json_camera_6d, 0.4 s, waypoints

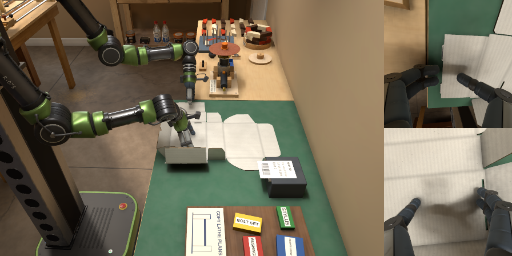R 0 55 1179, 40 73 55, -3 61 -79, 109, tips 0 -63 146, 12 63 147, -12 63 146. L -7 -119 1406, 3 85 52, -3 52 -85, 30, tips 0 24 130, 12 -23 130, -12 -23 131. Base. Camera 813, -3 -77 -64
{"right": {"position": [0.000, 0.055, 1.179], "rotation": [0.916, -0.301, -0.267, -0.032, 0.608, -0.794], "gripper": 0.109, "thumb": [0.000, -0.063, 0.146], "index": [0.012, 0.063, 0.147], "middle": [-0.012, 0.063, 0.146]}, "left": {"position": [-0.007, -0.119, 1.406], "rotation": [0.999, -0.008, -0.041, -0.031, 0.524, -0.851], "gripper": 0.030, "thumb": [0.000, 0.024, 0.130], "index": [0.012, -0.023, 0.130], "middle": [-0.012, -0.023, 0.131]}, "base": [0.000, 0.000, 0.000]}

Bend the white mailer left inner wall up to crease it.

{"right": {"position": [-0.001, 0.068, 1.190], "rotation": [0.922, -0.299, -0.246, -0.033, 0.572, -0.820], "gripper": 0.117, "thumb": [0.000, -0.071, 0.144], "index": [0.012, 0.063, 0.147], "middle": [-0.012, 0.063, 0.147]}, "left": {"position": [-0.006, -0.103, 1.405], "rotation": [0.999, -0.006, -0.041, -0.032, 0.524, -0.851], "gripper": 0.030, "thumb": [0.000, 0.025, 0.130], "index": [0.012, -0.023, 0.130], "middle": [-0.012, -0.023, 0.131]}, "base": [0.000, 0.000, 0.000]}
